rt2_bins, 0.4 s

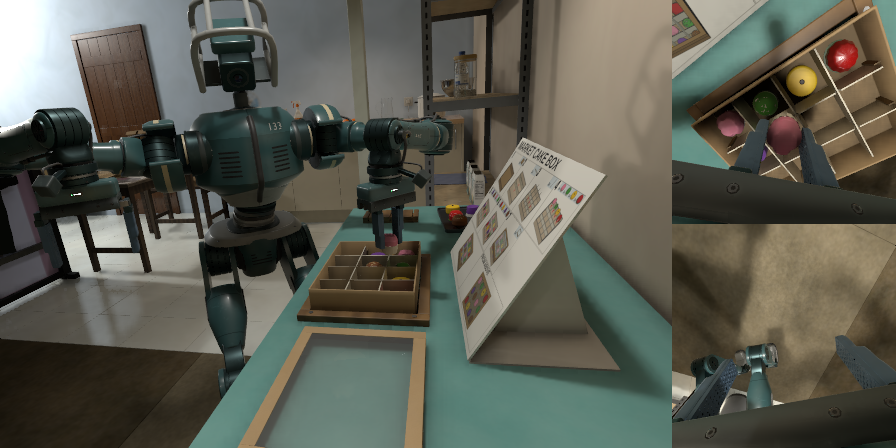R 397 -338 163, 0 0 -100, -1 -100 0, 110. L 471 186 97, 0 0 -100, 18 -98 0, 34. Base. Camera 1153 -169 373, -90 32 -29, 36 93 -9

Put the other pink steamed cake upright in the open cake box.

0 128 128 128 128 128 128 0 140 88 121 128 128 128 178 128 128 128
